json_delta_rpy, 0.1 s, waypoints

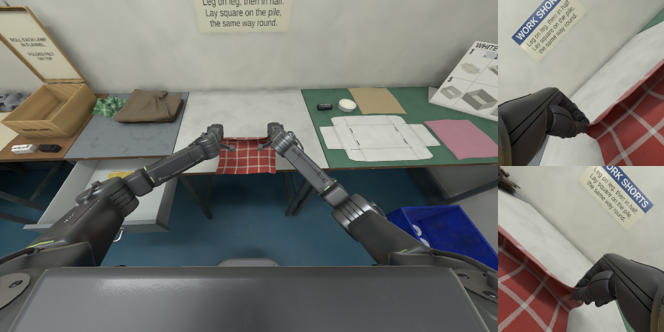R 655 -94 841, 40 3 -92, 91 8 40, 0, tips 10 34 106, 14 43 106, 2 42 107, -10 38 103, -23 40 92. L 648 123 841, 41 1 -91, -91 2 -41, 0, tips 8 -39 104, 16 -44 106, 3 -54 104, -11 -42 103, -23 -44 92. Base. Head 0 56. Camera 125 0 1388, 56 0 -83, 0 -100 0

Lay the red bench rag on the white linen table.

{"right": {"position": {"x": -56.0, "y": -1.9, "z": -30.0}, "rotation": {"roll": 1.6, "pitch": -18.9, "yaw": -0.4}, "thumb": {"thumb_x": 4.0, "thumb_y": 21.0, "thumb_z": -7.5}, "index": {"index_x": 1.9, "index_y": -12.7, "index_z": -5.0}, "middle": {"middle_x": 2.1, "middle_y": -7.3, "middle_z": -3.7}, "ring": {"ring_x": 0.1, "ring_y": 0.3, "ring_z": -0.1}, "little": {"little_x": 0.2, "little_y": 0.2, "little_z": 0.0}}, "left": {"position": {"x": -54.0, "y": 0.1, "z": -30.0}, "rotation": {"roll": -0.2, "pitch": -19.1, "yaw": -0.4}, "thumb": {"thumb_x": 6.3, "thumb_y": -15.0, "thumb_z": -5.9}, "index": {"index_x": 0.3, "index_y": 13.3, "index_z": -5.4}, "middle": {"middle_x": 0.0, "middle_y": -0.6, "middle_z": 0.0}, "ring": {"ring_x": 0.0, "ring_y": 0.1, "ring_z": 0.0}, "little": {"little_x": -0.1, "little_y": 0.4, "little_z": 0.0}}, "base": {"forward": -0.1, "left": -0.8, "turn_left": 0.0}, "head": {"pan": -0.2, "tilt": 0.0}}
